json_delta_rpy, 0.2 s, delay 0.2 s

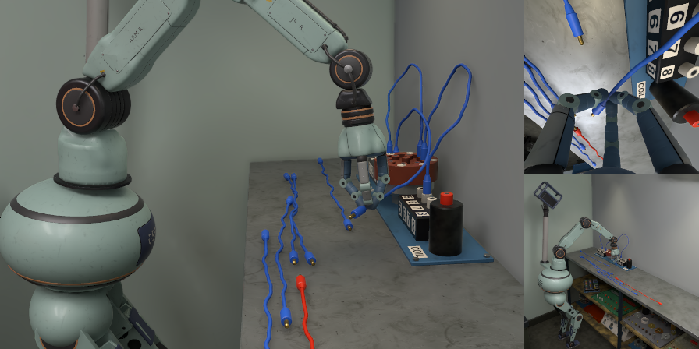R 526 -206 86, 10 -13 -99, 73 -67 16, 1, tips 0 -14 146, 3 2 147, -6 4 142. Base. Camera 331 -1282 432, 0 97 -25, 100 -1 -5

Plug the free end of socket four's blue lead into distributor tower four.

{"arm": {"position": {"x": 13.4, "y": 33.3, "z": 22.4}, "rotation": {"roll": 2.6, "pitch": -9.7, "yaw": -5.2}, "grip": 0.02}}
